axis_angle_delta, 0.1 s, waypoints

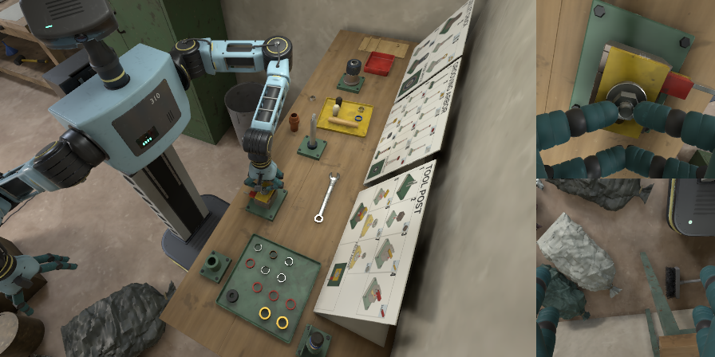R 123 -482 1017, 0 0 -100, 0 100 0, 112, tips 19 -66 131, 19 66 131, -19 66 131, -19 -66 131. L 418 93 934, 0 0 -100, -91 -41 0, 9, tips 19 12 108, 19 -13 108, -19 -5 108, -19 5 108. Base. Camera 763 -299 1741, -36 43 -83, 84 54 -9

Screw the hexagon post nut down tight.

right position: 0.0 0.0 0.0; thumb: 0.0 0.0 0.0; index: 0.0 0.0 0.0; middle: 0.0 0.0 0.0; ring: 0.0 0.0 0.0
left position: 1.2 0.1 -0.1; rotation: 0.00 0.00 -1.00 37.5; gripper: 0.0; thumb: 0.0 -0.9 -0.6; index: 0.0 1.4 -1.0; middle: 0.0 1.1 -0.9; ring: 0.0 -1.1 -0.9
base: 0.0 -0.1 0.0
